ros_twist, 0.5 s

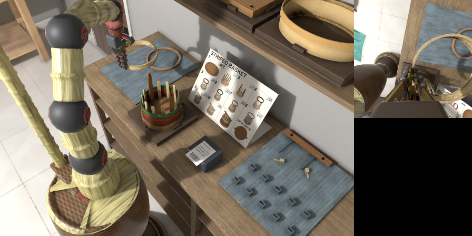R 451 330 286, 1 1 -100, 99 16 1, 6. Base. Camera -149 -652 1223, 44 47 -77, 70 -71 -3

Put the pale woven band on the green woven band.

twist: {linear: {x: -0.063, y: -0.270, z: 0.009}, angular: {x: 0.00, y: 0.00, z: 0.00}}
gripper: {position: 0.000}
cmd_vel: {linear: {x: 0.000, y: 0.000}, angular: {z: 0.000}}
